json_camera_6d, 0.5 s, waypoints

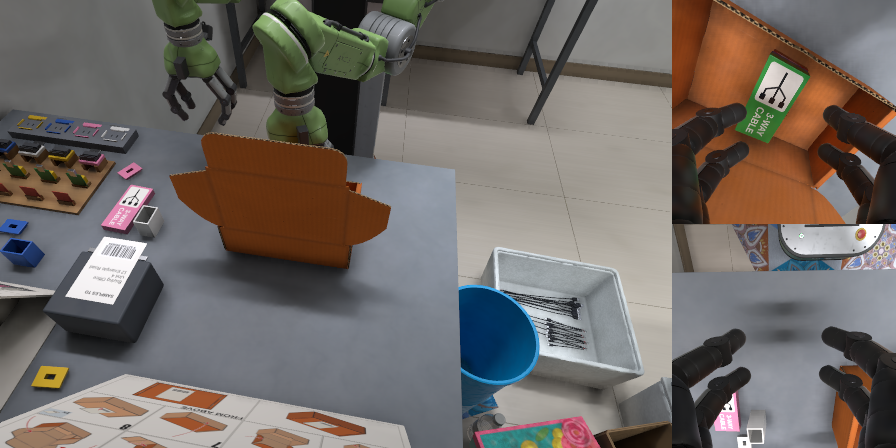R -262 -227 813, -3 61 79, 99 14 -7, 61, tips 19 -38 146, 18 39 147, -18 39 146, -18 -38 146. L -62 -72 713, 0 70 71, 95 -23 22, 61, tips 18 39 146, 18 -38 146, -18 -38 146, -18 38 146. Base. Camera 634, 3 -62 -79
{"right": {"position": [-0.262, -0.227, 0.813], "rotation": [0.151, -0.778, 0.610, 0.988, 0.139, -0.068], "gripper": 0.061, "thumb": [0.019, -0.038, 0.146], "index": [0.018, 0.039, 0.147], "middle": [-0.018, 0.039, 0.146], "ring": [-0.018, -0.038, 0.146]}, "left": {"position": [-0.062, -0.072, 0.713], "rotation": [-0.317, -0.674, 0.667, 0.949, -0.226, 0.222], "gripper": 0.061, "thumb": [0.018, 0.039, 0.146], "index": [0.018, -0.038, 0.146], "middle": [-0.018, -0.038, 0.146], "ring": [-0.018, 0.038, 0.146]}, "base": [0.000, 0.000, 0.000]}

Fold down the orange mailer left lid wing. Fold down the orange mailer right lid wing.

{"right": {"position": [-0.261, -0.209, 0.751], "rotation": [-0.179, -0.740, 0.648, 0.984, -0.151, 0.099], "gripper": 0.035, "thumb": [0.019, -0.024, 0.146], "index": [0.018, 0.025, 0.147], "middle": [-0.018, 0.025, 0.146], "ring": [-0.018, -0.025, 0.147]}, "left": {"position": [-0.016, -0.093, 0.666], "rotation": [-0.008, -0.693, 0.721, 0.998, 0.041, 0.050], "gripper": 0.036, "thumb": [0.018, 0.025, 0.146], "index": [0.018, -0.025, 0.146], "middle": [-0.018, -0.025, 0.146], "ring": [-0.018, 0.025, 0.146]}, "base": [0.000, 0.000, 0.000]}
